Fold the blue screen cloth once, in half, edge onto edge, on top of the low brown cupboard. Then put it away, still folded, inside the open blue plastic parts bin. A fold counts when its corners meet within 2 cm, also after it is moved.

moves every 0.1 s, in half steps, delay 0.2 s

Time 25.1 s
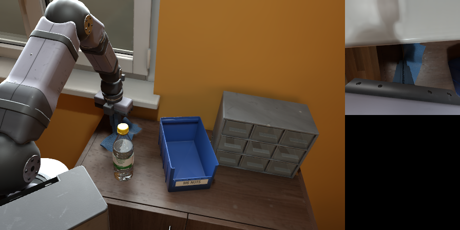C539 R464681445503600508594500465002e453553389

R519438484500492500500
R524436482500492502500
R528442479498490504500
R530450477501490508500
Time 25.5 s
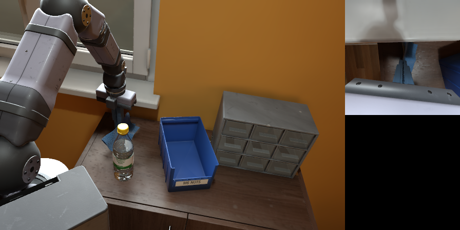C539 R467671442503600509595500470002e454546384

R534456475501490510500
R536466475501490512500
R534478475501490512500
R532490477503492510500
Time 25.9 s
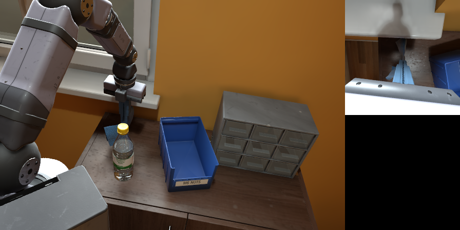C539 R474660437497599510597505477002e458539376

R530500477503492510500
R526504478501494508500
R522504482501496506500
R511504491500498504500
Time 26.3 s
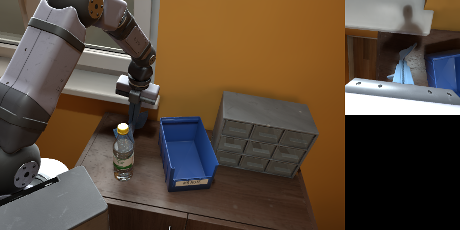C539 R481657432488599511598514484002e464538372

R504502498500498502500
hold
hold
hold
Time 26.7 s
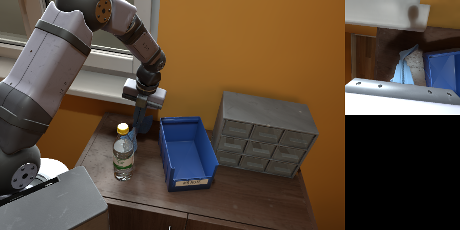C539 R484657430484598511597517486002e467539372

hold
hold
hold
hold
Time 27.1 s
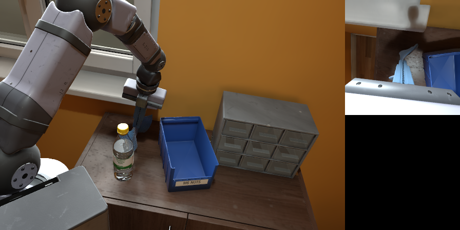C539 R484657430484598511598517486002e467539372

hold
hold
hold
hold
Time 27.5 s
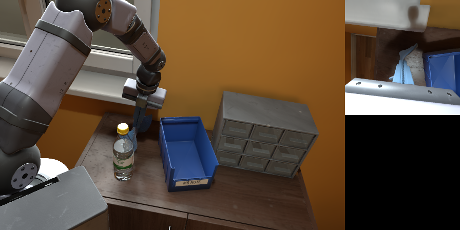C539 R484657430484598511598517486002e467539372

hold
hold
R498498500489500491500
R496496500476500480500
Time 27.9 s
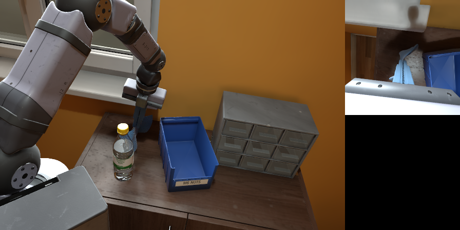C539 R484657430484598511598517486002e467539372

R492492501465500471500
R492490501461500463500
R494492501468500455500
R494496501479500448500
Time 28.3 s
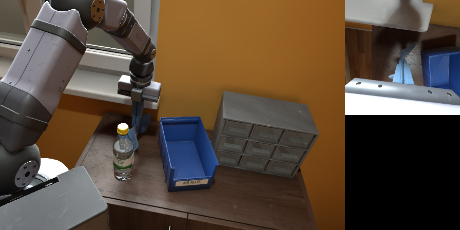C539 R483656430497600495599502485002e462541376

R494498501497498446500
R494500501512494453500
R498502500526488476500
R502504500534486499500
